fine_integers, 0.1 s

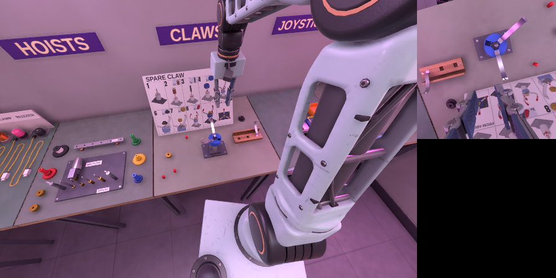R 459 137 1106, 1 1 -100, -32 95 0, 30. Camera -10 143 1519, 56 6 -83, 11 -99 0
45907,13735,110635,-5095,30866,108,3018

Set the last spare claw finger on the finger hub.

47609,9295,111035,-5110,30957,-21,3019
